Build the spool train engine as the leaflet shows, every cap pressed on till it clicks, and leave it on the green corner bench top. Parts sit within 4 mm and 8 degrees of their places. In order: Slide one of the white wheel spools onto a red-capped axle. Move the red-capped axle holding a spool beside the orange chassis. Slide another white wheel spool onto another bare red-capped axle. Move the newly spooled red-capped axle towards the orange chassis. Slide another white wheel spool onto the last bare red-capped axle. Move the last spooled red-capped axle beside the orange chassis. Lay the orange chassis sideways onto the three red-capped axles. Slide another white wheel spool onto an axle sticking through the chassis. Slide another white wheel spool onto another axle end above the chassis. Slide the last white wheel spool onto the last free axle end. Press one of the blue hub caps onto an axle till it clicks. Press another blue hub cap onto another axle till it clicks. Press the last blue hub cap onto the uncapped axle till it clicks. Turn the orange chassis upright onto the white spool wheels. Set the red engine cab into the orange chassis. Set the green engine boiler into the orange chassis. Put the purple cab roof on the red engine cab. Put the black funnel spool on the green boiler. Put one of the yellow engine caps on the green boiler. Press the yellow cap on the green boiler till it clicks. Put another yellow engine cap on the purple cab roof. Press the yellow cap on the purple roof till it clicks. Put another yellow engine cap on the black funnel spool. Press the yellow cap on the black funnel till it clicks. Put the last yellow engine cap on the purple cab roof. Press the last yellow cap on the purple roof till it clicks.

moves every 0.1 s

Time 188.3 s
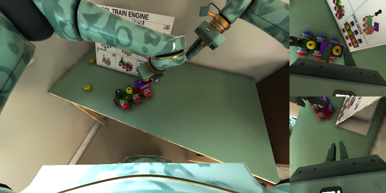C559 R551576347451587491482500598013e611536288 L502586328474586543586500551036e447517303

L500494500
hold
hold
L500500499500500500477
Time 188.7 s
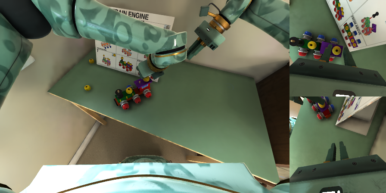C559 R551576347451587491482500598013e611536288 L502585328474586543586500551036e447516303

hold
hold
hold
hold
L500502500
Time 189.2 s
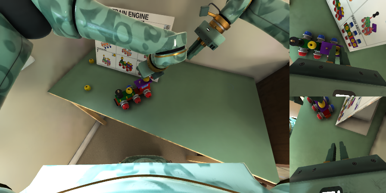C559 R551576347451587491482500598013e611536288 L502585328474586543586500551013e447516303

L500504500
L500505500
L500504500
L499503499
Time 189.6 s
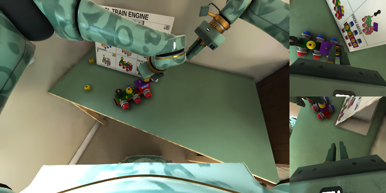C559 R551576347451587491482500598013e611536288 L502587329474586544586500551013e447517303

L499503499
hold
hold
hold
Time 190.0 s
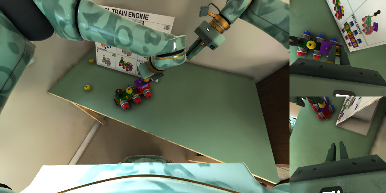C559 R551576347451587491482500598013e611536288 L502586328474586544586499551013e447517303

L499505500
L499506500
L499507500
L499508500
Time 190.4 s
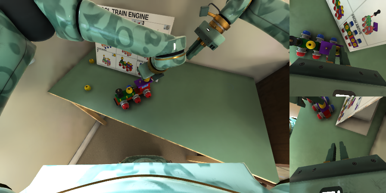C559 R551576347451587491482500598013e611536288 L502587329474586544586499551013e447518303

hold
L498508499
hold
hold
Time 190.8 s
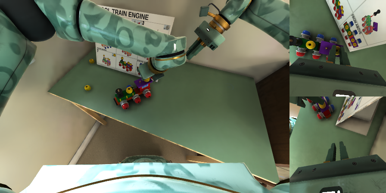C559 R551576347451587491482500598013e611536288 L502587329474586545586499551013e447518303

hold
hold
hold
hold
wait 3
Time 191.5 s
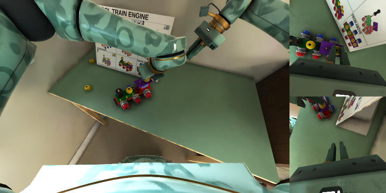C559 R551576347451587491482500598013e611536288 L502587329474586544586499551013e447518303

L496492500
L490478500499499500500
L474479500500496500500
L457493498500493500506
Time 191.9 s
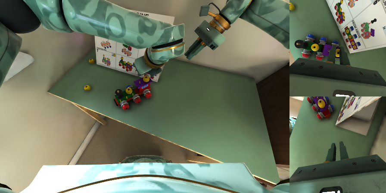C559 R551576347451587491482500598013e611536288 L496580328473586543585500553013e442513302

L449506500500491500500
L449513501500491500508
L450516500500491500500
L450516500500490500507
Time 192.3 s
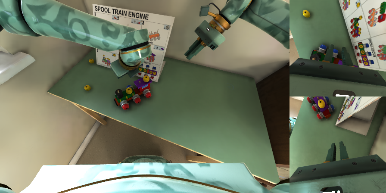C559 R551576347451587491482500598013e611536288 L474585329468586539577499564025e423515301

L450516500500490501500
L450517500500491501506
L450517500500491500500
L450516499500490500507
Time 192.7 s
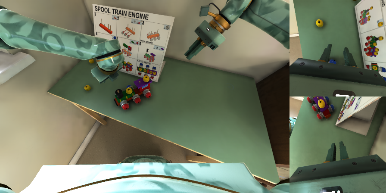C559 R551576347451587491482500598013e611536288 L452593329463586534567499574038e407519296

L450516499500490500500
L450516500500491500505
L453516500500492501500
L457514499500492501500
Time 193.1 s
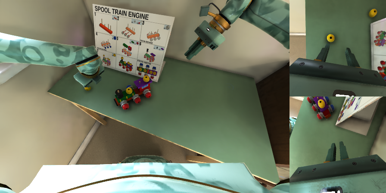C559 R551576347451587491482500598013e611536288 L431600329459586529556499583050e392524288

L466511499500493500500
L476507500500495500500
L488503500
L497501499
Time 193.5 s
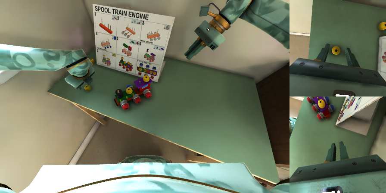C559 R551576347451587491482500598013e611536288 L420604329457586525550500587050e386527283

hold
L500499499
L500500500
L501508499e503501503
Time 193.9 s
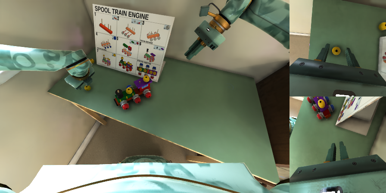C559 R551576347451587491482500598013e611536288 L420604329456586525550500587050e386527283

L502516499
L501515499
L500510499
L500506499
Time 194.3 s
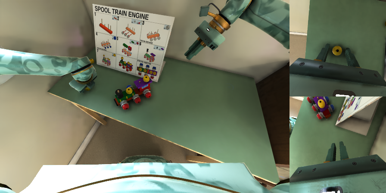C559 R551576347451587491482500598013e611536288 L420610329456586525550500587050e387529284

L500503500
L500502500
hold
hold
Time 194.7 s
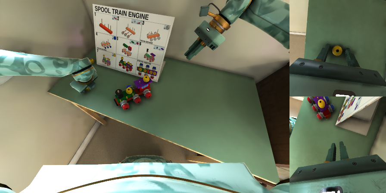C559 R551576347451587491482500598013e611536288 L420611329456586525550500587050e387530285

L500499499500500500460
L500499499500500500460
L500499500500500500461
hold
hold
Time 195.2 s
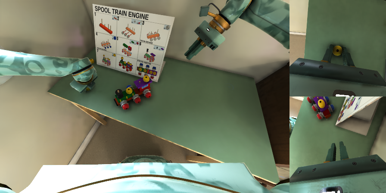C559 R551576347451587491482500598013e611536288 L420611329456586525550500587029e387530285

hold
L502484498
L506469496
L514462493
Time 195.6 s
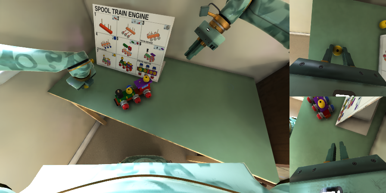C559 R551576347451587491482500598013e611536288 L422603328457586525550499587029e387526284

L523462490
L532468487
L538476484
L541483482
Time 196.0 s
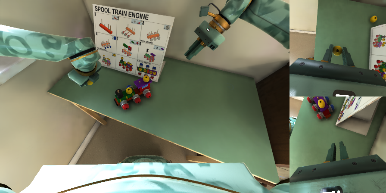C559 R551576347451587491482500598013e611536288 L436590322456586526550500587029e394518288

L543487482
L544489482
L545489482
L545489482
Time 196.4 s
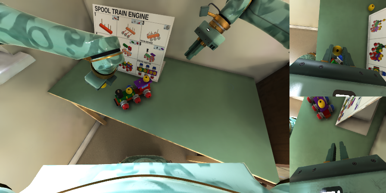C559 R551576347451587491482500598013e611536288 L456585314456586526550500587029e409515296

L544490481
L541493482
L537496484
L528501488
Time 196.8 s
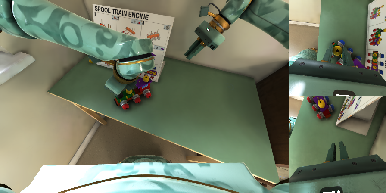C559 R551576347451587491482500598013e611536288 L473582307456586525550500587029e426514301

L518505492
L509504496
hold
hold
hold
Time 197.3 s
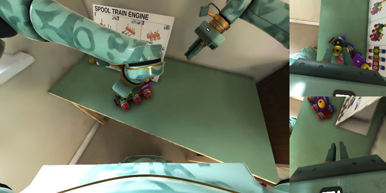C559 R551576347451587491482500598013e611536288 L476584306456586525550500587029e432516302

L490501505
L482502510
L483505509
L491508505
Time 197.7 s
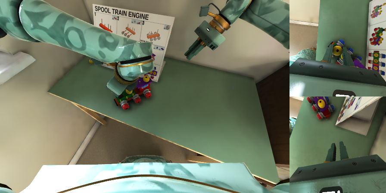C559 R551576347451587491482500598013e611536288 L471585309456586525550500587029e426516301

L497507502
L499505500
L500504500
L500503500
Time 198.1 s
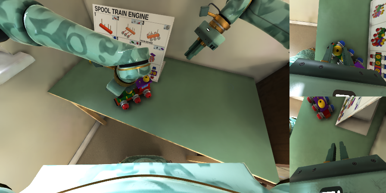C559 R551576347451587491482500598013e611536288 L470588309456586525550500587029e426518302

L500502500
hold
hold
L500499499
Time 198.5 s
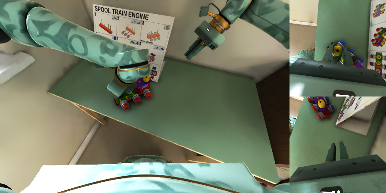C559 R551576347451587491482500598013e611536288 L470588309456586525550500587029e426518302

hold
L500501499
L500502499500500500513
hold
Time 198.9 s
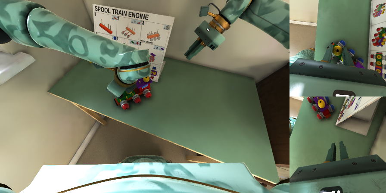C559 R551576347451587491482500598013e611536288 L470589309456586525550500587034e426518302

hold
hold
hold
hold
L500493500
